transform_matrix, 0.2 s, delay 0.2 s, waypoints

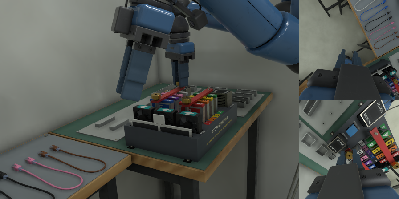R 474 48 130, 0 0 -100, -86 51 0, 23. L 321 504 237, 22 26 -94, 77 -64 -1, 25. Base. Camera 48 850 352, 54 -79 -29, -84 -55 -7
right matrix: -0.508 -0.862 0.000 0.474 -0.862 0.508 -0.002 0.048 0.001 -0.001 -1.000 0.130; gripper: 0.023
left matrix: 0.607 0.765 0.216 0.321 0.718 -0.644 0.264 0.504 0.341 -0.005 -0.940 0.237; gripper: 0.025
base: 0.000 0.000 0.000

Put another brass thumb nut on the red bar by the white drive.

right matrix: -0.094 -0.996 0.002 0.475 -0.996 0.094 -0.001 0.048 0.001 -0.002 -1.000 0.131; gripper: 0.033
left matrix: 0.598 0.772 0.215 0.322 0.727 -0.635 0.261 0.503 0.338 0.000 -0.941 0.238
